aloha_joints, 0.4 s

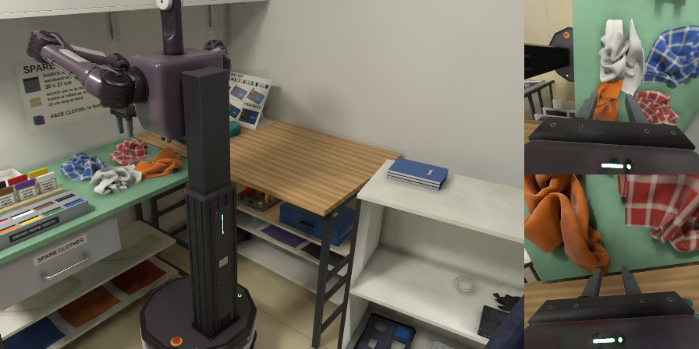R joints 96 46 -120 103 -66 -1 58, 446 -225 895, -2 -1 -100, 100 -3 -2, 36. L joints 114 21 -110 121 -69 13 104, 358 39 1023, 0 0 -100, 100 8 0, 50. Torso joints 789. Base. Camera -1183 962 1661, 59 -68 -43, -75 -66 2
[1.993, 0.362, -1.921, 2.115, -1.197, 0.236, 1.809, 0.45, 1.680, 0.796, -2.088, 1.803, -1.143, -0.009, 1.015, 0.33, 0.789, 0.000, 0.000, 0.000]

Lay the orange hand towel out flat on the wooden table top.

[1.993, 0.363, -1.921, 2.116, -1.197, 0.235, 1.809, 0.45, 1.593, 0.775, -2.103, 1.684, -1.103, 0.027, 0.984, 0.30, 0.789, 0.000, 0.000, 0.000]
